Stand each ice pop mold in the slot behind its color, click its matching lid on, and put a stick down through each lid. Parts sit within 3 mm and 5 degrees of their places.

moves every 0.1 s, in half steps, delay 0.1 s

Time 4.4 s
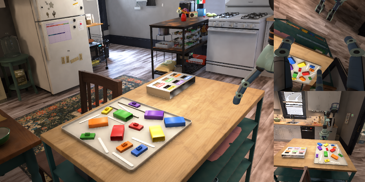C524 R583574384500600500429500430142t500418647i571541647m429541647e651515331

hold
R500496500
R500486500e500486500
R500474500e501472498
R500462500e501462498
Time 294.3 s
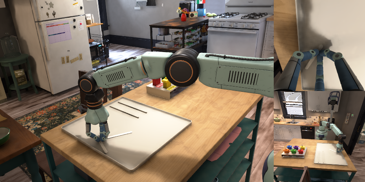C524 R455641452501600500590499544000t500490645i505505645m495505645e533560422

R500456500
R500454500
R500462500
R500474500
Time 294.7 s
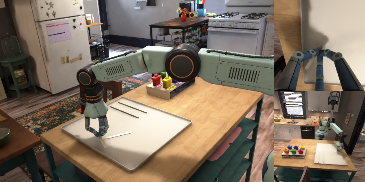C524 R455633452501600500590498544000t500490645i505505645m495505645e534556422

R500486500
R501496498
hold
R500500500
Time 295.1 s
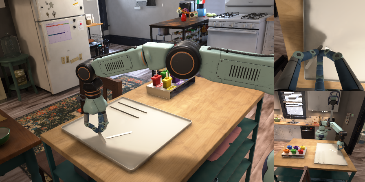C524 R455630451502600500590498544000t500490645i505505645m495505645e534554422

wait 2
B500498500
B500495500
B500489500
B500483500
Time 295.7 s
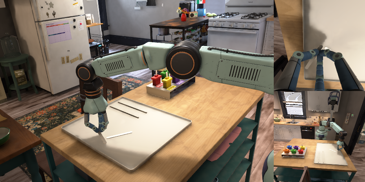C524 R455630452502600500590498544000t500490645i505505645m495505645e535554422

B500478500
B500474500
B500470500
B499467499
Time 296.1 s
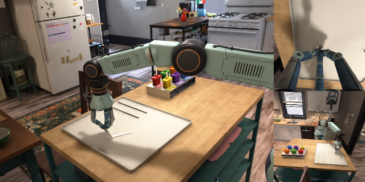C524 R461630459502600500590498544000t500490645i505505645m495505645e541554429

B499465499
B500465500
B500464500
B500465500
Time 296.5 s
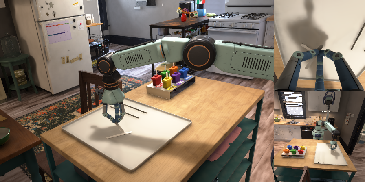C524 R472630470502600500590498543000t500490645i505505645m495505645e551554440

B500467500
B500470500
B500474499
B500478499
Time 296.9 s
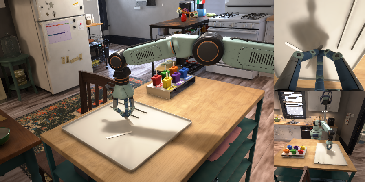C524 R481630481502600500590498543000t500490645i505505645m495505645e560554451

B499482500
B499488500
B500494500
hold
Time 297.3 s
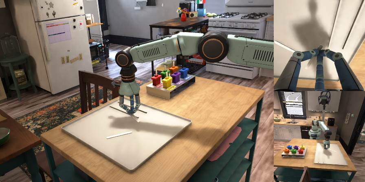C524 R487630487502600500590499543000t500490645i505505645m495505645e566554457

hold
hold
hold
hold
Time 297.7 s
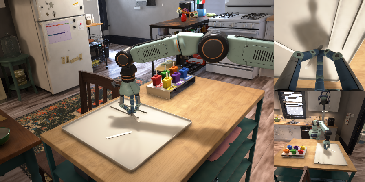C524 R487630487502600500590498543000t500490645i505505645m495505645e566554457

hold
R502496504
R516478521503500502500
R532460540507500504500
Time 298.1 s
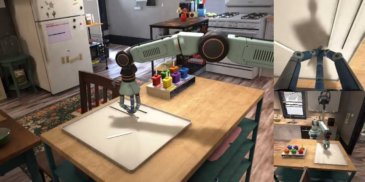C524 R487629488502600500590498543000t500490645i505505645m495505645e566553457

R547452558510498511500
R555454567514496515500
R560454575520492521500
R563458574525490524500
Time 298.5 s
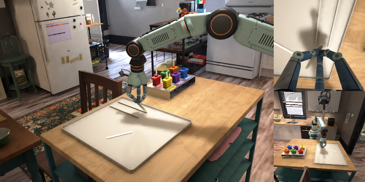C524 R496620499494600508589502545000t500490645i505505645m495505645e575532461

R565458575528486528500
R566458576532484533500
R568458577537484536500
R565462575537484536500
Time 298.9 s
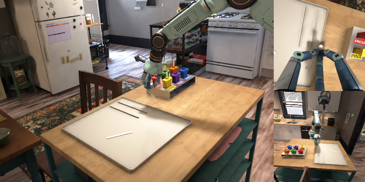C524 R509611517471592527583510555000t500490645i505505645m495505645e592509462

R555466565533486531500
R542474548525488524500
R536478545525490521500
R544474556530490524500
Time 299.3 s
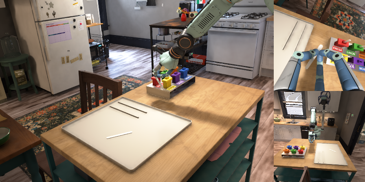C524 R521603531448574542574514566000t500490645i505505645m495505645e604500463

R559464577539490532500
R571456588544488540500
R577456594549490543500
R577460594549494538500
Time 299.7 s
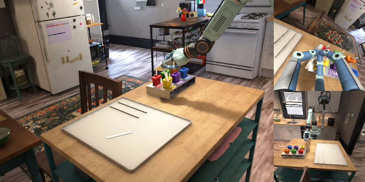C524 R532594546430547554565511575000t500490645i505505645m495505645e612499470

R578470597547498535500
R572488591540500531500
R554518569527500521500
R532534544514500511500
